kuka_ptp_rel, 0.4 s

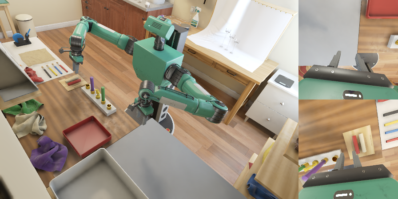R joints 115 59 -102 113 -82 88 -121, 549 -294 944, 17 1 -98, -9 -100 -2, 26. L joints 115 63 -95 112 107 -101 40, 502 332 973, 1 0 -100, -17 -99 0, 48. Torso joints 463. Base. Camera 1012 760 1727, -58 -46 -67, -71 69 14

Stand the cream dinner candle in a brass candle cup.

R: PTP_REL {A1 0.70, A2 11.59, A3 -2.82, A4 12.12, A5 -15.20, A6 -8.78, A7 -0.25}
L: PTP_REL {A1 -0.03, A2 -0.03, A3 -0.02, A4 -0.05, A5 -0.02, A6 0.02, A7 -0.02}
